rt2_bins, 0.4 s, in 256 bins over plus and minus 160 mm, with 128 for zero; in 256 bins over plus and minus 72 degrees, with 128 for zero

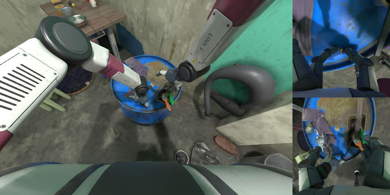R 672 -115 222, 46 16 -87, -41 -84 -36, 109, tips 0 -64 145, 23 63 147, 0 62 147, -23 62 147. L 622 31 18, 0 0 -100, -68 -73 0, 17, tips 0 18 145, 23 -102 130, 0 -16 147, -23 -102 129. Camera 329 0 665, 47 0 -88, 1 -100 0

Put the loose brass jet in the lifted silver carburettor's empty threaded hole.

0 128 128 128 128 128 128 34 128 128 128 128 128 128 128 128 128 128 128 128 128 128 137 128 128 128 220 128 128 128 128 128 128 128 128 128 128 128 128
